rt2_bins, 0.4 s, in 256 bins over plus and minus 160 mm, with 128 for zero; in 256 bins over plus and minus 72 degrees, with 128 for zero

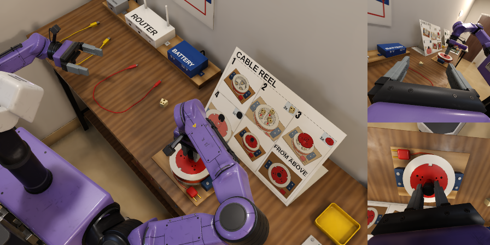R 415 -182 85, -1 0 -100, -4 100 0, 29. L 469 281 172, 31 -95 -7, -94 -31 11, 94. Camera -13 -525 1089, 42 36 -83, 60 -80 -4

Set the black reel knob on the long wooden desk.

0 123 106 148 128 128 100 255 134 80 134 126 131 129 11
